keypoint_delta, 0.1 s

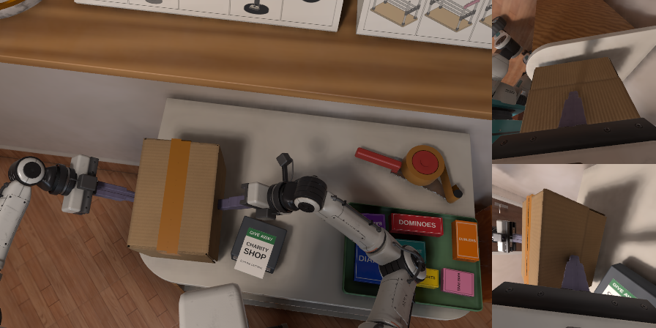R -49 1072 334, -73 68 12, 68 73 1, 0. L -267 1071 352, 74 67 1, 8 -9 99, 0. Base. Camera 1239, 1 92 38, 100 -1 0

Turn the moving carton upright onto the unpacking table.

R499486487490483515495490524 L503485472506485532507492534 B500500500
